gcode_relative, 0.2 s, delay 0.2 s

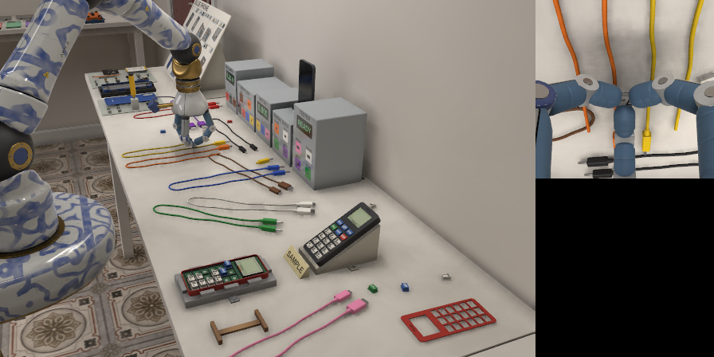R 464 315 21, 0 0 -100, 51 86 0, 8, tips 0 -12 132, 11 6 132, -11 6 132. Base. Camera 188 -949 567, 32 83 -45, 93 -36 0

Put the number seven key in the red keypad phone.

G91 G1 X-11.1 Y-50.2 Z8.3 A0.0 B0.0 C0.0 S0.0
M100 (thumb) 0.0 -1.0 1.1
M100 (index) 0.0 0.0 1.0
M100 (middle) 0.0 1.0 1.0
